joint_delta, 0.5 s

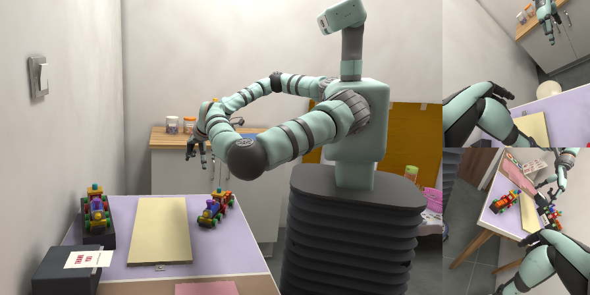R joints 85 62 -92 96 133 -46 -39, 489 -143 113, 0 -2 -100, 11 99 -2, 61, tips 13 -11 103, 13 89 104, 6 36 62. L joints 55 57 -45 116 81 -79 51, 489 138 162, 0 0 -100, -81 59 0, 61, tips 13 11 103, 13 -89 104, 6 -36 62. Torso joints 261. Base. Camera 145 1145 517, 24 -93 -27, -96 -26 5

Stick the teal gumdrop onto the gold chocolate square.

done
